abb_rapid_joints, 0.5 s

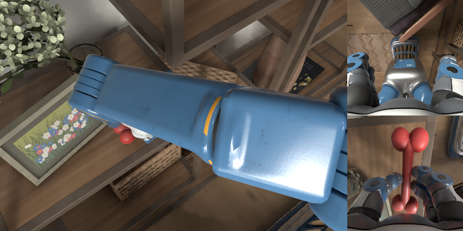R joints -6 53 -77 88 20 57 -148, 338 -559 512, -32 -21 -92, 1 97 -23, 12, tips 0 -15 116, 15 19 117, -15 19 117. L joints -49 32 -23 81 -6 78 119, 447 -18 710, 0 0 -100, 0 -100 0, 115, tips 0 72 116, 15 -71 117, -15 -71 117. Torso joints 26. Camera 459 -276 1025, -28 -42 -86, -81 59 -2
T_ROB_R: MoveAbsJ [-5.7,52.9,-77.4,88.4,20.3,57.4,-147.5], vmax, fine, tool0;
T_ROB_R: g_MoveTo 11.8;
T_ROB_R: Set_thumb [0.0,-15.3,115.9];
T_ROB_R: Set_index [15.1,18.8,117.3];
T_ROB_R: Set_middle [-15.0,19.4,117.2];
T_ROB_L: MoveAbsJ [-48.8,32.3,-23.4,81.1,-5.6,78.4,119.2], vmax, fine, tool0;
T_ROB_L: g_MoveTo 114.6;
T_ROB_L: Set_thumb [0.0,72.0,115.6];
T_ROB_L: Set_index [15.2,-70.6,117.3];
T_ROB_L: Set_middle [-15.2,-70.6,117.3];
Set_torso [26.0];

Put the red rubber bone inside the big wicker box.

T_ROB_R: MoveAbsJ [-18.3,69.0,-78.7,91.0,21.8,60.4,-128.8], vmax, fine, tool0;
T_ROB_R: g_MoveTo 0.0;
T_ROB_R: Set_thumb [0.0,-10.6,113.6];
T_ROB_R: Set_index [15.3,15.3,115.7];
T_ROB_R: Set_middle [-15.3,15.5,115.6];
T_ROB_L: MoveAbsJ [-48.8,32.3,-23.4,81.0,-5.5,78.4,119.2], vmax, fine, tool0;
